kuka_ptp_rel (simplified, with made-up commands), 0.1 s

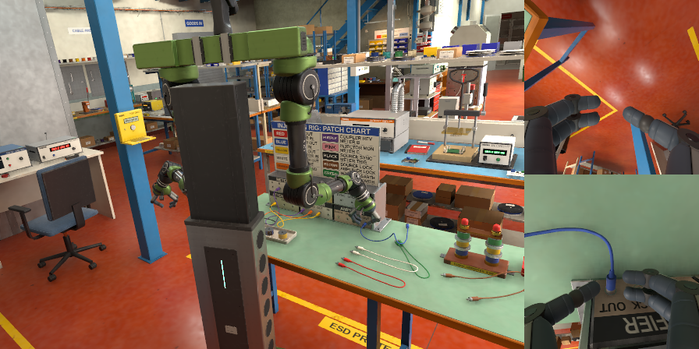R joints 24 -7 92 -33 -69 -91, 427 -410 44, 23 6 -97, 16 98 10, 27, tips 0 -23 129, 12 21 130, -12 22 130. L joints 52 -10 106 -31 -66 -106, 303 560 113, 25 11 -96, -42 91 0, 27, tips 0 22 130, 12 -22 131, -12 -21 131. Torso joints 816. Base. Camera -1105 -549 838, 88 35 -33, 34 -94 -9

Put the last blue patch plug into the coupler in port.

R: PTP_REL {A1 3.50, A2 -0.99, A3 2.11, A4 1.45, A5 2.10, A6 -4.80}
L: PTP_REL {A1 -0.05, A2 0.00, A3 0.01, A4 -0.04, A5 -0.03, A6 0.04}
L: GRIP(26.6)
